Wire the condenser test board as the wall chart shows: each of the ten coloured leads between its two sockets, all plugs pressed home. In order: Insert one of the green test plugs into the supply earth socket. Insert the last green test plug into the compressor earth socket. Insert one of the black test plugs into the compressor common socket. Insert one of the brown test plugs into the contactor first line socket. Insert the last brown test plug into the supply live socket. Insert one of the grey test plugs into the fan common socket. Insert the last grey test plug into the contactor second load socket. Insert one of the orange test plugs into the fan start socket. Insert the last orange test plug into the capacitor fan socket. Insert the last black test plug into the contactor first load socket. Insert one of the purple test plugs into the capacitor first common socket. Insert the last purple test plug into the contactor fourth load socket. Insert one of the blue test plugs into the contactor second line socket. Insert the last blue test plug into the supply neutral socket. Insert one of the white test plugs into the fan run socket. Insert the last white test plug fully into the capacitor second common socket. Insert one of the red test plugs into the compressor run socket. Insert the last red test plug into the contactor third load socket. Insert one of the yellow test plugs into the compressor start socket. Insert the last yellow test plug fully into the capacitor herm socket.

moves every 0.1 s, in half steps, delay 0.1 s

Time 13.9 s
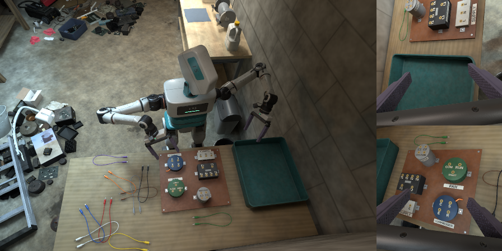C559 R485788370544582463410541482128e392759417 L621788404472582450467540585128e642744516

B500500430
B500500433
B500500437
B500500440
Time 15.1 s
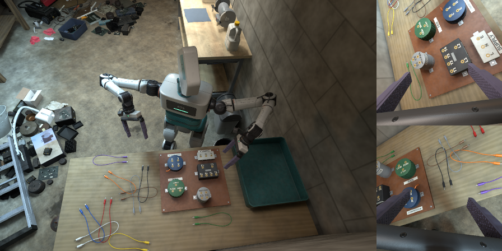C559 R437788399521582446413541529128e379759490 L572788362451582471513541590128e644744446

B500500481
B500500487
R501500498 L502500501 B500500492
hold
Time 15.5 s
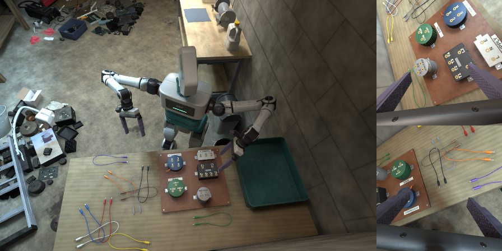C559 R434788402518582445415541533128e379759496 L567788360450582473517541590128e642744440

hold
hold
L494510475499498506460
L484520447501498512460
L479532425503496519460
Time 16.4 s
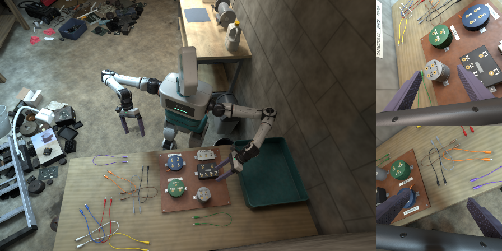C559 R434788402518582445415541533128e379759496 L562797340436572472505540592073e642755423

L476544406509490519473
L479542405512488518500
L479542405512488516500
L479544405515488515500
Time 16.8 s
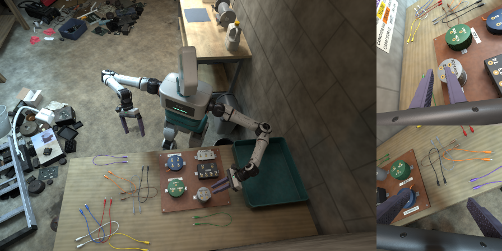C559 R434788402518582445415541533128e379759496 L556808316427562473491530595026e633776401

L479548410516488514500
L482558418517490510500
L485570430518490508500
L488588453519490506500
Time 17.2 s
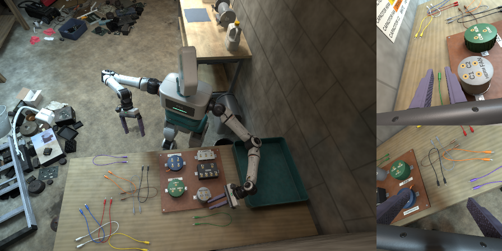C559 R434788402518582445415541533128e379759496 L552820298422558477482516597026e616788386

L494596475520490504500
L498586490516492503500
L502566496511496500500
L503536499504498500500
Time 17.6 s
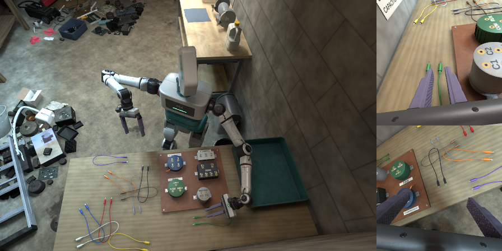C559 R434788402518582445415541533128e379759496 L550838293421558480477502597026e608793381

L500510500
hold
L500500500
L498502499
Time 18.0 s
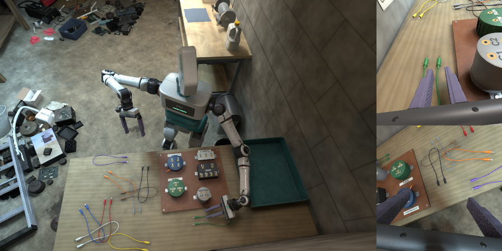C559 R434788402518582445415541533128e379759496 L550842293421558481476500597026e606794381

L486504496
L471508491500498504500
L457512488499498506500
L452518485497498507500
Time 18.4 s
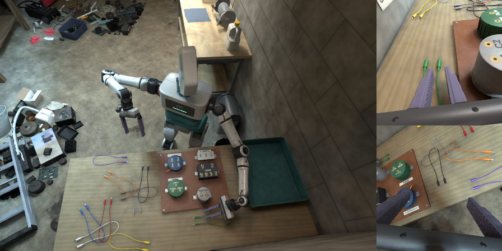C559 R434788402518582445415541533128e379759496 L547843292421557480476500597026e604795380

L451522487496498509500
L457526489498498510500
L471526491499498506500
L484522493
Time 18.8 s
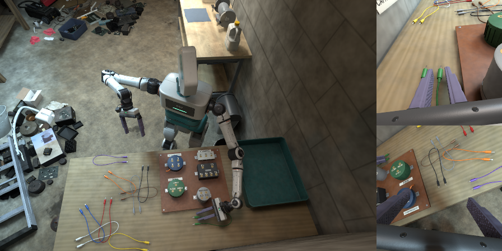C559 R434788402518582445415541533128e379759496 L536849289417551478474500597026e594799377

L493516497
L494518499500500500500
L491518500
hold
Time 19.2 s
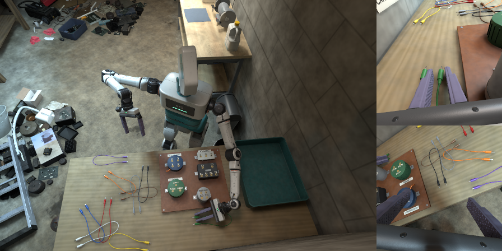C559 R434788403518582445415541533128e380759496 L535850288416550477474500597026e592799376

hold
L491510500501500498474
L491504500
L491502500
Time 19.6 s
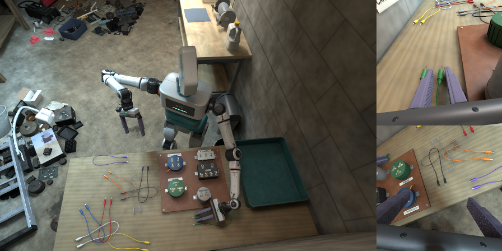C559 R434788402518582445415541533128e379759496 L535850288416550477474500596023e593799377

L493502501
L500502500
hold
hold
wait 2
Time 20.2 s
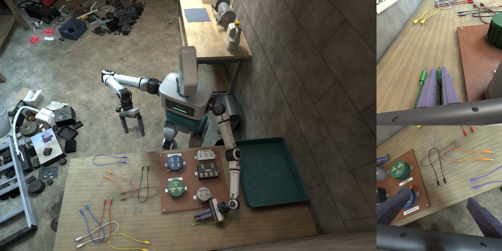C559 R433788402518582445415541533128e379759496 L534850288416550478474500597011e593800377

L502478501
L503452499
L500428500
L497416501
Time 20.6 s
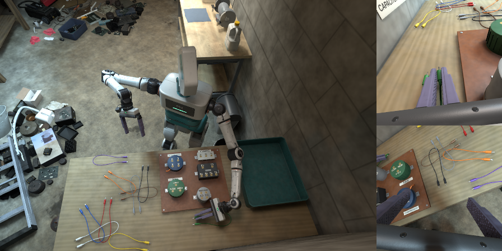C559 R434788402518582445415541533128e379759496 L534841288417551477474500596011e598797378

L499410502
L500408504
L500410509
L503414519
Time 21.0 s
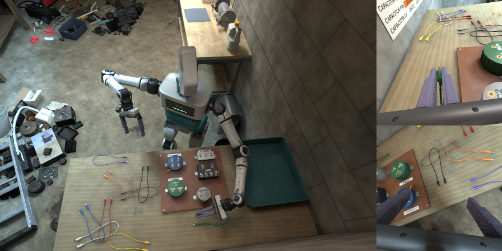C559 R434788402518582445415541533128e379759496 L534823289417551477474500596011e603792378

L505424537
L509436552
L510456555e556480536
L507474549
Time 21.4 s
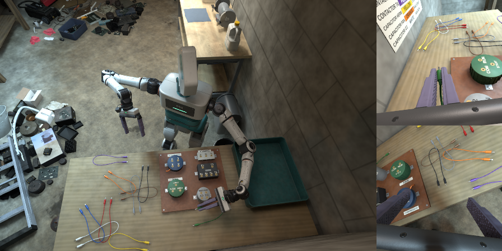C559 R434788402518582445415541533128e379759496 L536807298417551477473500596011e613787383

L503488528
L500496509
hold
hold
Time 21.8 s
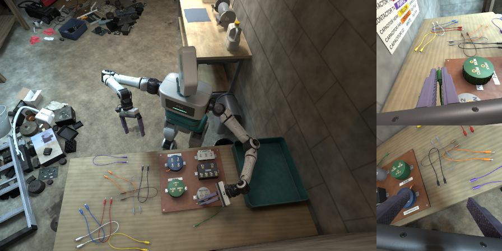C559 R433788402518582445415541533128e379759496 L536805303417550478474500597011e620784387

hold
B500500507
B500500520
L504500500 B500500535
R503500499 B500500548
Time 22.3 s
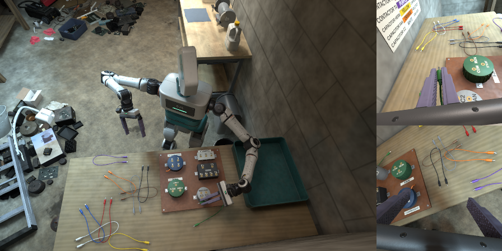C559 R437788399520582446413541529128e379759488 L543805304418550474470500595011e625784393

B500500558
R501500498 L503502499 B500500565
B500500569
L502500501 B500500570
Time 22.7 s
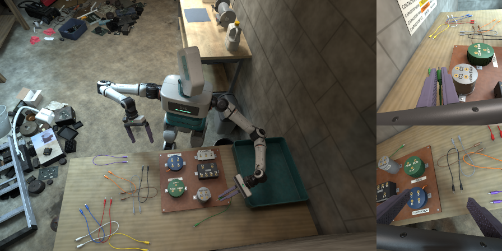C559 R450788387529582450410541515128e378759468 L571805310423550461455500589011e636784410

B500500569
B500500565
B500500558
L498500499 B500500547
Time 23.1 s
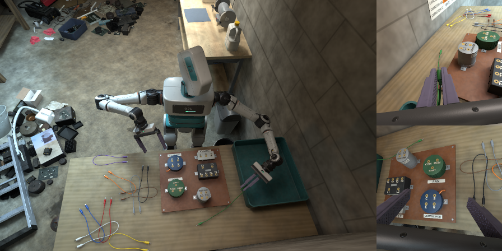C559 R471788375539582457409541496128e384759439 L606805326433550446437500578011e647784437

B500500535
L496500498 B500500521
R497500501 B500500508
L496500498
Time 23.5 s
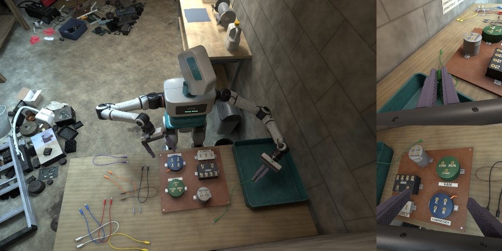C559 R483788370543582462410541485128e389759423 L622805337439550438428500570011e651784452

hold
hold
hold
L500500500
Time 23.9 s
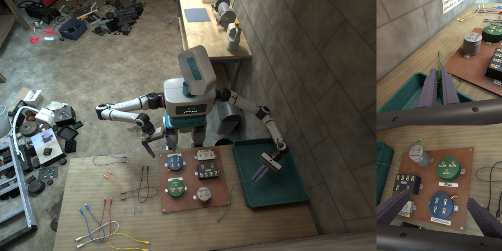C559 R483788370543582462410541485128e389759424 L622805337439550438429500570011e651784451

hold
L497496503502500501500
L481482513509500509500
L464466526520500518500
L446462537532502525500
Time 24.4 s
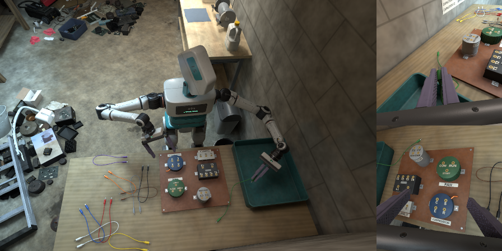C559 R483788370543582462410541485128e389759424 L620803338438550440429495570011e651784452

L434464545540502529500
L425474550545500527500
L424482553547500523500
L424488553548500519500
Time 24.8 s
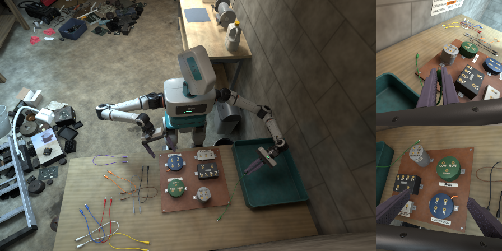C559 R483788370543582462410541485128e389759424 L606796348428553455433462563011e651781450

L424494553552498517500
L422498553552496512500
L422498553551496508500
L424498553554494502500
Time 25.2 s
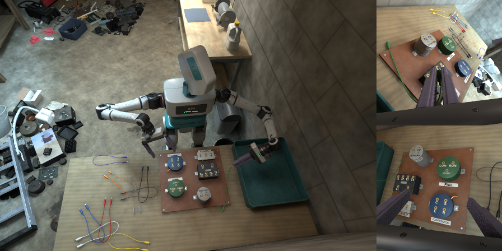C559 R483788370543582462410541485128e389759424 L586794361422558477438431538011e650779446

L424500552554492498500
L424502552553490495500
L427506551552488491500
L428510549550484485500
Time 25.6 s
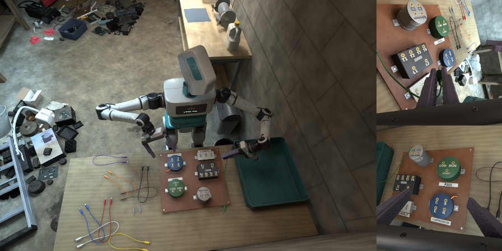C559 R483788370543582462410541485128e389759424 L571794371423564494436424508011e648777441

L429516547548482482500
L433526547546480481500
L442540542545478478500
L452554533542476475500e475490463
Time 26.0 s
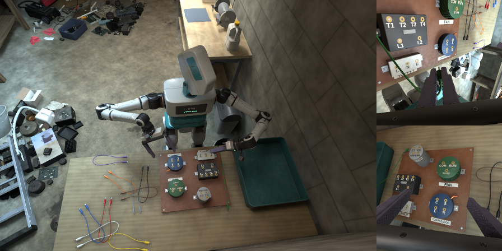C559 R483788370543582462410541485128e389759424 L554799383434574512427440468011e642774430

L463566525541474472500
L476574515538472469500
L484576511536470468500
L493578506532468468500
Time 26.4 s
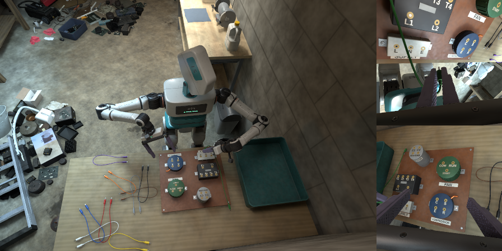C559 R483788370543582462410541485128e389759424 L547812388446581523426467441011e637774423

L497576503527470468500
L497566501519478478500
L497552501508488486500
L500536500503494493500
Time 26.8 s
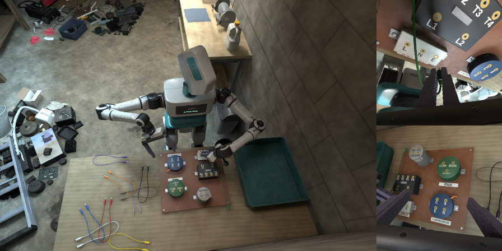C559 R483788370543582462410541485128e389759424 L546830389459586531437498422011e630777417

L502520501
L500508500
hold
hold
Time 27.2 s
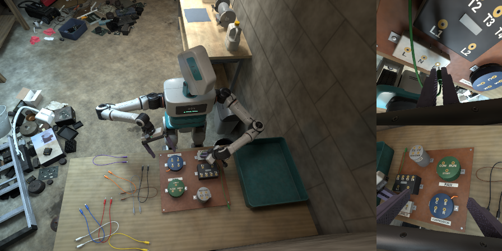C559 R483788370543582462410541485128e389759424 L546834389460586531439500421011e630778417

L500500500
hold
hold
L501504503
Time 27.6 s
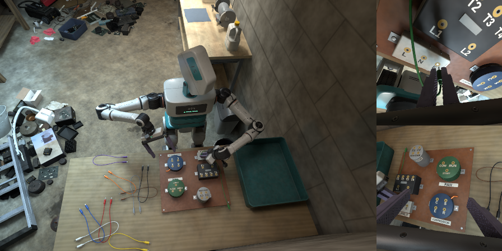C559 R483788370543582462410541485128e389759424 L546834389460586531438500421011e630778417

L502506505
L502508505
L502510501
L500512500
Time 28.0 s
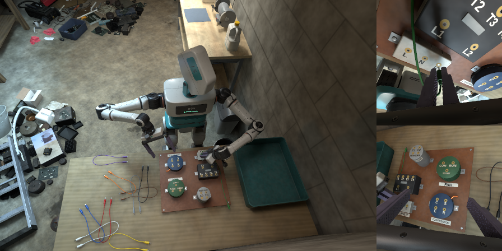C559 R483788370543582462410541485128e389759424 L546836390460586531438500421011e631778417

L500512500
L500510500
L500512500
L503514499
